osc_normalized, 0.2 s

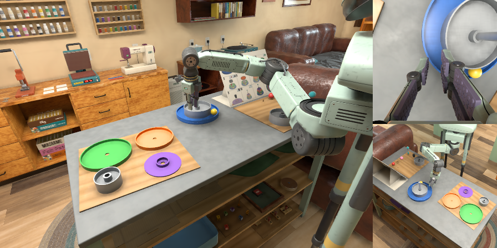R 767 -79 112, 15 -19 -97, 2 -98 20, 20. Base. Camera 203 660 521, 56 -68 -48, -79 -61 -6

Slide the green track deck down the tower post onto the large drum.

[0.130, 0.255, -0.019, 0.043, -0.019, 0.046, 0.67, 0.000, 0.000, 0.000]
